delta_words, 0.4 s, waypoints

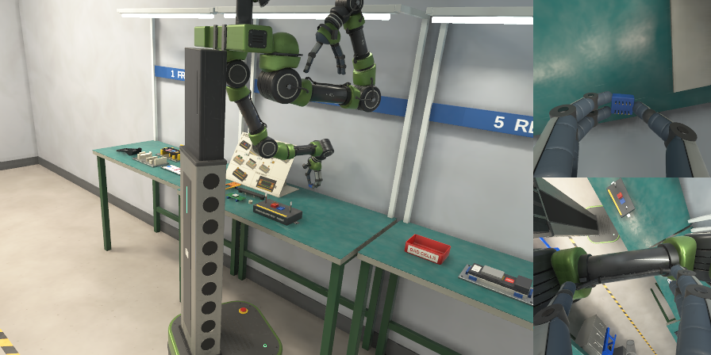R 211 68 1439, 0 100 0, 91 0 42, 126, tips 0 -75 146, 12 74 147, -12 74 147. L 296 705 2020, 0 100 0, -53 0 85, 26, tips 0 22 145, 12 -21 146, -12 -21 146. Base. Camera 1572, 2 32 95, 100 -6 0

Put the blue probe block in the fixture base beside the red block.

R near 1 L left 51 up 58 near 121 tipnear 1 cw 29 close 15t500496499i500504499m500504499 B500500500
